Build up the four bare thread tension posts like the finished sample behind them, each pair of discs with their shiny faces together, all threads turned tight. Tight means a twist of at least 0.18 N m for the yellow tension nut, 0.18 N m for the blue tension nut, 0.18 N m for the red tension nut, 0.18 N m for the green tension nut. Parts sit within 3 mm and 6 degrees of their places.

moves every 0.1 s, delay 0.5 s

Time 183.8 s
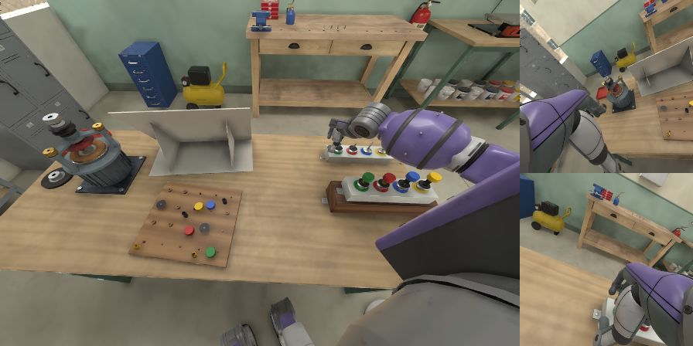C553 R560614369484599504522499598026t516519607i517575607m506543574r490540566e605556281 L382533252500600500540500408096t515512623i521394624m504394625r488393622e397504158 E476553

R449504482500491501500
R448504481500491500500
R448504481500491500500
R448504481500490500500e469517509
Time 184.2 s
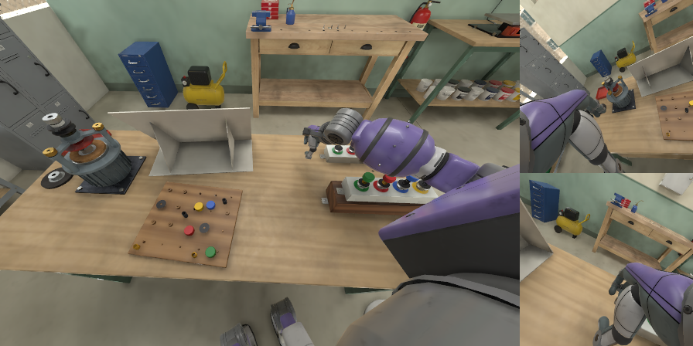C553 R537615362484599501508500600026t516519607i517575607m506543574r490540566e598565284 L382533252500600500540500408096t515512623i521394624m504394625r488393622e397504158 E476553

R448504481500490500500e468515509
R449503482500491500500e466514508
R448504481500491501500
R450504482500491501500
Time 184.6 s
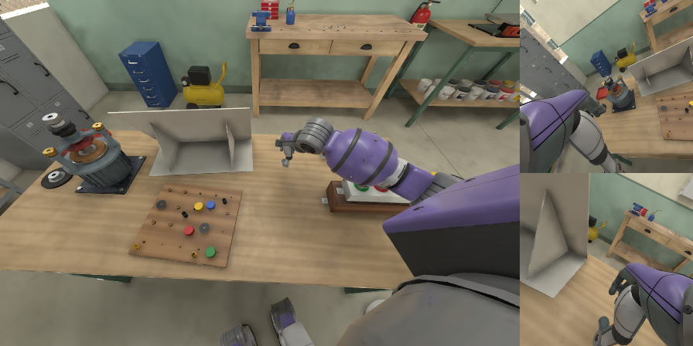C553 R515617354484599499495500600026t516519607i517575607m506543574r490540566e587575287 L382533252500600500540500408096t515512623i521394624m504394625r488393622e397504158 E476553

R448504481500491500500
R450504482500492500500
R449504481500491500500e461505504
R450503482500491500500e462502504
